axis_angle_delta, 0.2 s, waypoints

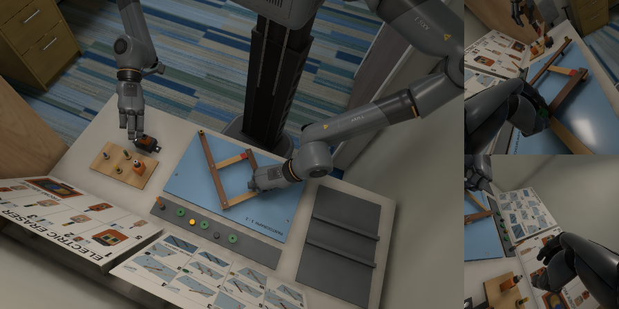R 532 -116 991, 46 11 -88, 58 72 39, 30, tips 17 23 123, 26 70 124, 6 70 124, -13 40 67. L 411 259 877, 0 1 -100, -60 80 1, 15, tips 16 -30 123, 25 -61 125, 6 -62 124, -14 -43 56. Base. Camera 752 357 1696, -40 -25 -88, -58 82 3

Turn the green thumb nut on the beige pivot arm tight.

right position: 0.1 0.0 0.0; gripper: 3.1; thumb: 0.0 0.0 0.0; index: 0.0 0.0 0.0; middle: 0.0 0.0 0.0; ring: 0.0 0.0 -0.1
left position: 0.2 0.0 0.1; rotation: 0.00 0.00 -1.00 6.0; gripper: 0.0; thumb: 0.2 -2.1 -0.7; index: -0.1 1.2 -0.4; middle: 0.0 1.0 -0.4; ring: 0.0 0.0 0.0
base: 0.0 0.0 0.0
